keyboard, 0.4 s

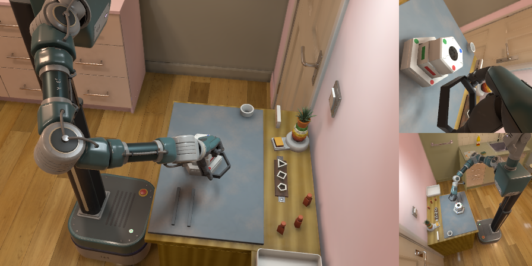R 67 1021 781, 43 90 -5, 18 -3 98, 93, tips 15 -6 124, 24 102 125, 6 102 125, -10 41 60, -21 40 55. Base. Camera 1178, 2 75 66, 100 -2 0

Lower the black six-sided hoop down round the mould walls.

> a25 r11 w79 q4 x15 thumb -1 -1 0
